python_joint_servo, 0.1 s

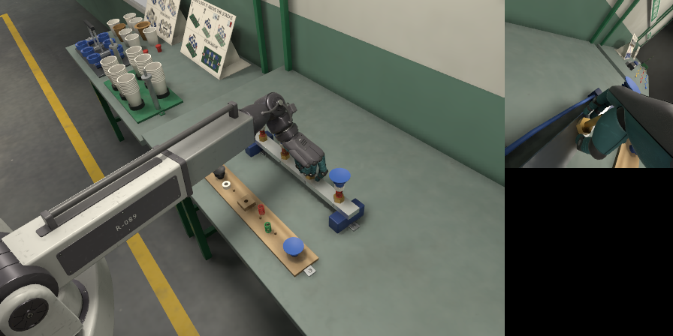R joints -30 84 197 -37 -82 88, 705 261 79, -2 0 -100, 59 -80 -1, 37, tips 15 21 122, 24 74 123, 6 74 123, -8 30 73, -18 31 65. Torso joints 706. Base. Camera 396 -449 862, 14 71 -69, 94 -32 -13
arm.servo_j([-0.530, 1.461, 0.197, -0.639, -1.428, 1.544])
arm.gripper.move(0.037)
arm.move_thumb(0.015, 0.021, 0.122)
arm.move_index(0.024, 0.074, 0.123)
arm.move_middle(0.006, 0.074, 0.123)
arm.move_ring(-0.008, 0.030, 0.073)
arm.move_little(-0.018, 0.031, 0.065)
torso.move(0.706)
base.move(0.000, 0.000, 0.000)

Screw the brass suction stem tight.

arm.servo_j([-0.494, 1.452, 0.150, -0.575, -1.125, 1.129])
arm.move_index(0.023, 0.073, 0.123)
arm.move_middle(0.006, 0.073, 0.123)
arm.move_ring(-0.009, 0.032, 0.077)
arm.move_little(-0.018, 0.031, 0.068)
